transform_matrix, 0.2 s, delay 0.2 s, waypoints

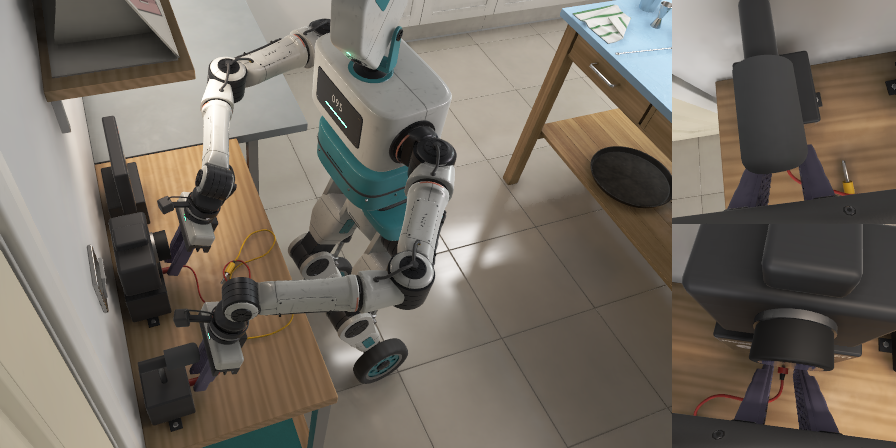R 596 91 942, 43 -6 -90, -15 -99 0, 25. L 641 368 938, 35 -6 -93, -16 -99 0, 26. Base. Camera 740 909 2061, -36 -53 -77, -87 48 8
right matrix: 0.891 -0.149 0.429 0.596 -0.134 -0.989 -0.064 0.091 0.433 -0.001 -0.901 0.942; gripper: 0.025
left matrix: 0.922 -0.160 0.354 0.641 -0.150 -0.987 -0.056 0.368 0.358 -0.001 -0.934 0.938; gripper: 0.026
base: 0.000 0.000 0.000

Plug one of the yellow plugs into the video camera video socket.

right matrix: 0.916 0.015 0.402 0.552 0.019 -1.000 -0.004 0.099 0.402 0.011 -0.916 0.977; gripper: 0.031
left matrix: 0.923 -0.159 0.350 0.615 -0.148 -0.987 -0.058 0.368 0.355 0.001 -0.935 0.969; gripper: 0.024
base: 0.000 0.000 -0.001
